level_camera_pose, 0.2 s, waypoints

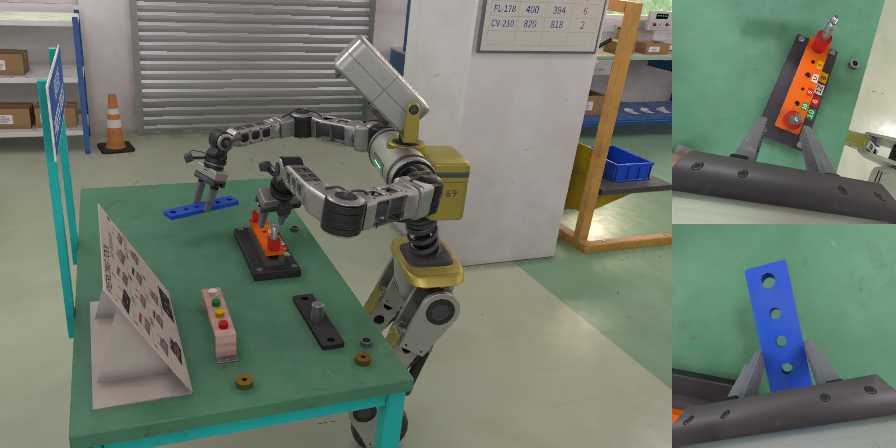R -369 774 1864, -26 94 -21, -64 0 76, 55. L -131 697 1589, -24 87 44, 87 0 48, 47. Base. Camera 861, 2 40 92, 100 -6 0
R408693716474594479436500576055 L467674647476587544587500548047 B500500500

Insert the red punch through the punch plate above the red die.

R420684707481594471416500555044 L464676632476587544587500549047
